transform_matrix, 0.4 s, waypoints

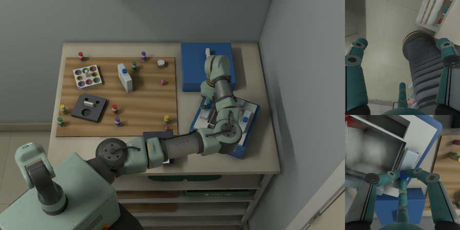R 46 -722 952, 0 2 -100, 97 22 0, 13, tips 0 -14 145, 15 9 146, -10 7 145. L 449 56 1085, 0 0 -100, 0 -100 0, 142, tips 0 82 147, 71 -41 147, -71 -41 147. Base. Camera -449 110 2362, 34 -42 -84, -74 -67 4
right matrix: -0.225 0.974 -0.005 0.046 0.974 0.225 0.025 -0.722 0.025 0.001 -1.000 0.952; gripper: 0.013; thumb: 0.000 -0.014 0.145; index: 0.015 0.009 0.146; middle: -0.010 0.007 0.145
left matrix: 1.000 0.001 -0.002 0.449 0.001 -1.000 0.002 0.056 -0.002 -0.002 -1.000 1.085; gripper: 0.142; thumb: 0.000 0.082 0.147; index: 0.071 -0.041 0.147; middle: -0.071 -0.041 0.147
base: 0.000 0.000 0.000

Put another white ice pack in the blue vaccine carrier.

right matrix: -0.225 0.974 -0.005 0.047 0.974 0.225 0.026 -0.722 0.026 0.001 -1.000 0.960; gripper: 0.018; thumb: 0.000 -0.018 0.146; index: 0.017 0.011 0.146; middle: -0.012 0.009 0.146
left matrix: 1.000 0.001 -0.001 0.449 0.001 -1.000 0.001 0.056 -0.001 -0.001 -1.000 1.085
